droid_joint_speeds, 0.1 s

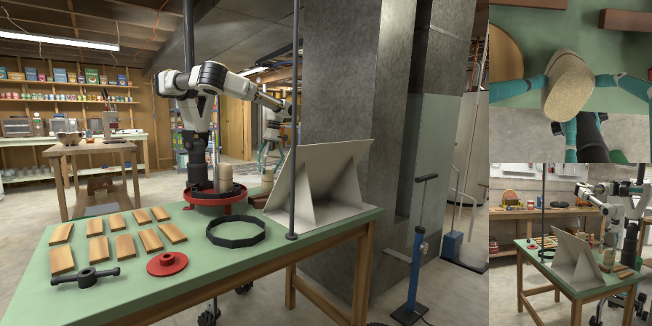R joints 90 18 -107 87 -86 81 24, 458 5 102, -12 -11 -99, -70 -70 17, 60, tips 0 -37 199, 31 19 199, -30 18 199. Torso joints 384. Base. Camera 1010 -973 342, -56 81 -18, 82 57 -1

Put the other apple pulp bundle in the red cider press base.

[0.09, 0.05, 0.04, 0.10, 0.05, 0.07, 0.04, 0.75, 0.000, 0.000, 0.000, 0.000, 0.000, 0.000, -0.015, -0.005, -0.003, 0.000, 0.000, 0.000, 0.00]
